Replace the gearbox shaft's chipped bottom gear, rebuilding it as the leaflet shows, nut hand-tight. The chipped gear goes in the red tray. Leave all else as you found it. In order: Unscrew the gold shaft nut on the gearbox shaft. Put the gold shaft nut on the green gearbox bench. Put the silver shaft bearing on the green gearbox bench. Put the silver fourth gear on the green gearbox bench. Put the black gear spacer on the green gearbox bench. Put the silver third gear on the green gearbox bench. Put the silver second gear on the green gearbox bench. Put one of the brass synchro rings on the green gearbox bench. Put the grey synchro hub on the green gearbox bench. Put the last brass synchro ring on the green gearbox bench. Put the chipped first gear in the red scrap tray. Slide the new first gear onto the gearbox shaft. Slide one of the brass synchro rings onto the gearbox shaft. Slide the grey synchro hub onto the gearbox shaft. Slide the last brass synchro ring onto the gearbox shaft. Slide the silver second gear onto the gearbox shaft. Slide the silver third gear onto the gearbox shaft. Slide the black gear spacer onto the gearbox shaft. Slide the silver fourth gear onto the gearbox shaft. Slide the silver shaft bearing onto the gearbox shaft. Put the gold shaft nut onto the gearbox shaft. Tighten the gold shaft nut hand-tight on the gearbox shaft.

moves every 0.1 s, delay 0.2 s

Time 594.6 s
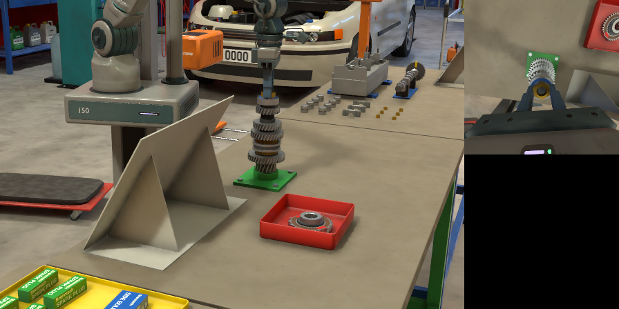C517 R525595678500600499464499407031e459494720

R500500500501555501500
R500500500501554501500e511501513
R500500500501554501500
R500500500501555501500
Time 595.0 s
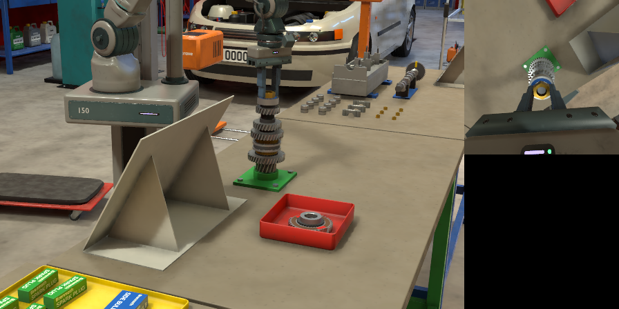C517 R525595678500600499407500463031e463494725

R500500500501555501500
R500500500501554501500
R500500500501554501500
R500500500501554501500
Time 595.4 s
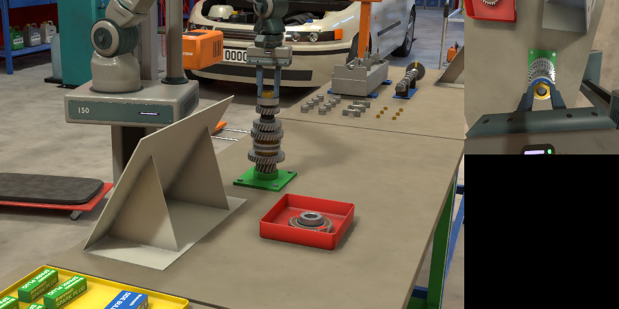C517 R525595678500600500406500533031e466495729

R500500500501555501500
R500500500501555501500
R500500500501553501500
R501500500501543501500
